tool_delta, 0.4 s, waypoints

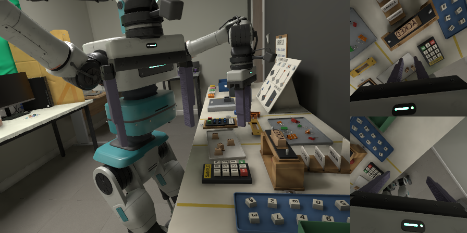R -49 137 389, 0 100 0, -88 0 -47, 128. L 196 237 664, 1 100 0, -59 0 -81, 36. Base. Camera 378, -3 29 96, 99 12 0

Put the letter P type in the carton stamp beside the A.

R500500500500500500500 L418473519500499414500 B499500500
